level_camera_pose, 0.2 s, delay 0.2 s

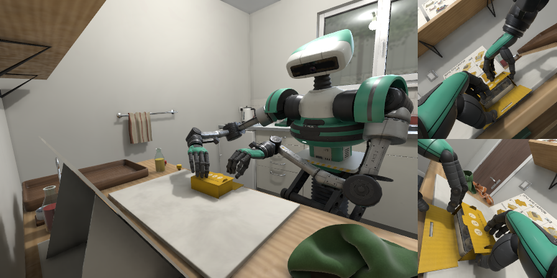R -36 256 708, 1 88 -47, 24 -46 -86, 51, tips 15 14 125, 21 80 126, 5 79 125, -12 80 122, -28 82 109. L 84 259 732, -56 76 -32, 66 65 38, 31, tips 15 -24 125, 21 -70 126, 4 -70 126, -12 -71 122, -28 -72 109. Base. Camera 1162, -1 16 99, 100 5 0
R491564427501588453524454414051t500500500i500500500m500500500r500500500l500500500 L521565433444576468566565538031t500500500i500500500m500500500r500500500l500500500 B500500500

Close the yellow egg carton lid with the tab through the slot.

R491565427501589454524455414048i501496499m499498499 L521567433442574467564567537031
